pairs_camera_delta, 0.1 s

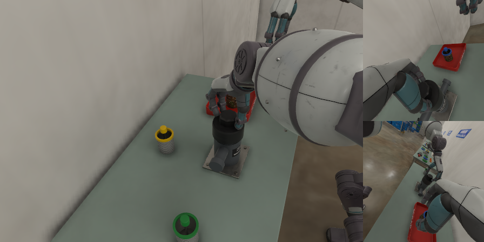R 336 -282 884, 9 75 66, -57 58 -58, 50, tips 21 23 153, 30 93 155, 5 93 154. L 137 -16 733, 10 75 65, 51 53 -68, 60, tips 21 -18 153, 30 -98 155, 6 -98 155. Camera 1448, -9 -75 -66

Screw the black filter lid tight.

R: position x=+0 y=+0 z=+1 grip=+1 thumb thumb_x=+0 thumb_y=+0 thumb_z=+0 middle middle_x=+0 middle_y=+0 middle_z=+0 | L: position x=+0 y=-1 z=+1 rotation rx=-1.4 ry=-11.4 rz=-9.3 grip=+1 thumb thumb_x=+0 thumb_y=+0 thumb_z=+0 index index_x=+0 index_y=+0 index_z=+0
